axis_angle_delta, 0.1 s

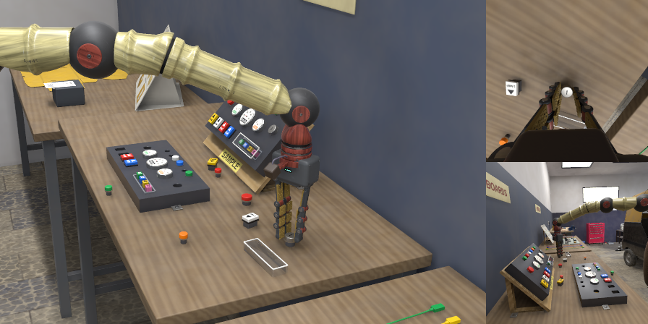R 655 -572 897, 0 1 -100, 15 -99 -1, 26. Camera -248 -1361 1545, 64 67 -38, 73 -68 2

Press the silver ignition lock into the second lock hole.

position: -0.2 2.4 2.2; rotation: -0.16 -0.20 -0.97 1.5; gripper: 0.0
